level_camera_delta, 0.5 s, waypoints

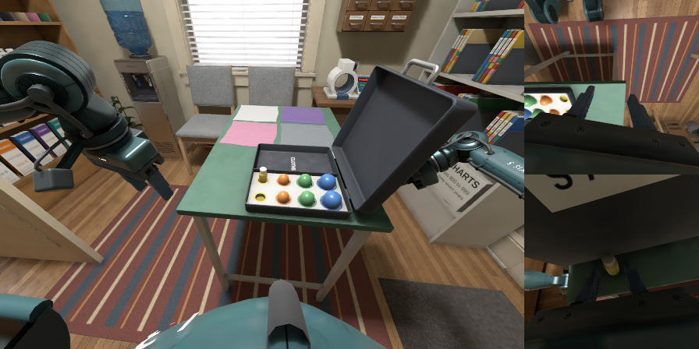R 345 361 392, -77 64 8, 11 0 99, 42. L -220 251 253, 5 98 17, -93 -1 35, 60. Base. Head 6 40. Camera 420, 0 65 76, 100 0 0

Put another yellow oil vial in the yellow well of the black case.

R478518501500500501500 L500500500 B500500500
